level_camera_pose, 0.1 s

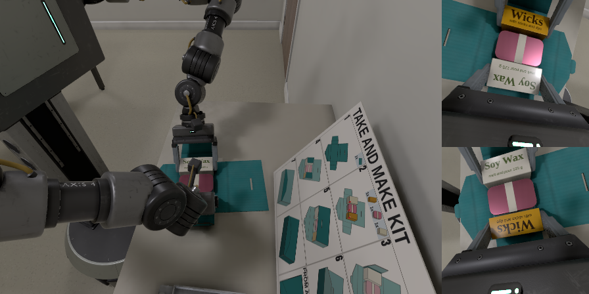R -96 595 350, -2 83 56, 100 0 3, 94. L -98 594 460, 1 82 -57, -100 0 -2, 95. Camera 1397, -4 74 67, 100 5 0
R476649338498583556600500503094 L475649365501582443400500498095

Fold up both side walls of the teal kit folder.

R476649337498583556600500503092 L476649365501582443400500498093
